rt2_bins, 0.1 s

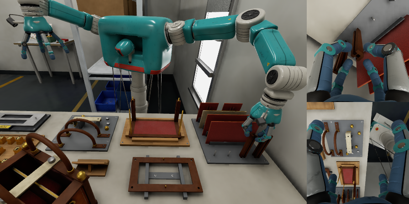R 493 -127 1161, 0 0 -100, -94 35 0, 126, tips 0 -73 123, 72 0 123, 0 72 123, -72 0 123. L 360 680 951, -1 -1 -100, 41 -91 0, 31, tips 0 22 123, 22 0 123, 0 -22 124, -23 0 123. Base. Camera 851 498 1306, -78 -34 -53, -41 91 3

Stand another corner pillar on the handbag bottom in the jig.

0 128 128 128 128 128 128 0 128 128 128 128 128 128 128 128 128 128 128 128 128 128 128 128 128 128 190 128 128 128 128 128 128 128 128 128 128 128 128 128 128 128
